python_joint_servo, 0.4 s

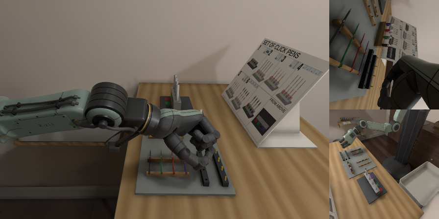R joints 21 15 90 28 -45 -92, 745 -193 896, 61 -53 -60, 70 71 8, 0, tips 22 47 128, 25 63 131, 8 52 80, -13 49 72. Torso joints 662. Camera 544 -578 1225, 20 88 -43, 98 -21 3
arm.servo_j([0.361, 0.254, 1.563, 0.484, -0.778, -1.609])
arm.gripper.move(0.000)
arm.move_thumb(0.022, 0.047, 0.128)
arm.move_index(0.025, 0.063, 0.131)
arm.move_middle(0.008, 0.052, 0.080)
arm.move_ring(-0.013, 0.049, 0.072)
torso.move(0.662)

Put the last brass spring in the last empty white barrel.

arm.servo_j([0.344, 0.248, 1.577, 0.467, -0.775, -1.593])
arm.move_thumb(0.023, 0.052, 0.126)
arm.move_index(0.026, 0.058, 0.128)
arm.move_middle(0.008, 0.053, 0.077)
arm.move_ring(-0.013, 0.051, 0.068)
